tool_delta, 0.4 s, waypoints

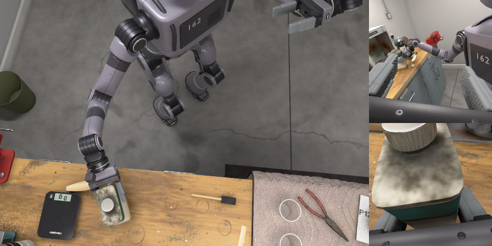R -242 1003 42, 29 51 -81, -94 0 -33, 63. L 297 726 553, -95 7 -29, -24 42 87, 94. Camera 1096, 0 95 30, 100 0 0

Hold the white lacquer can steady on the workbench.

R505500497500500500482 L500500500
